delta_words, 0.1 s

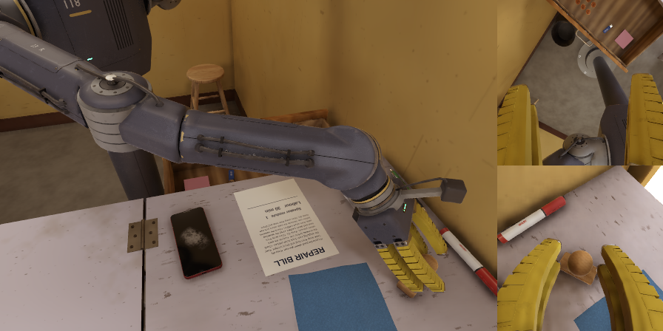R 286 447 240, 63 70 -34, -48 0 -88, 49. L -3 100 815, 0 100 0, -50 0 -86, 110. Camera 670, -1 68 74, 100 1 0

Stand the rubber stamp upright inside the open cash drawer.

R right 1 down 1 near 1 tipaway 0 close 1 L right 0 tipaway 0
